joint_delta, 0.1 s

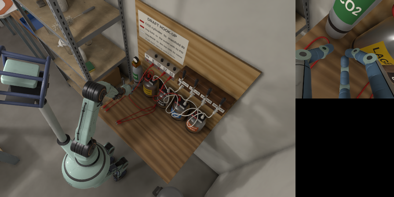R joints -21 25 122 27 -30 67, 547 166 118, 77 8 -63, 16 -98 7, 20, tips 0 -34 147, 8 5 147, -9 5 147. Torso joints 227. Base. Camera 4 -505 1444, 36 33 -87, 68 -74 0

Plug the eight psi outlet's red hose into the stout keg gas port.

R518527481671491367501i500500500m500500500 B500500500
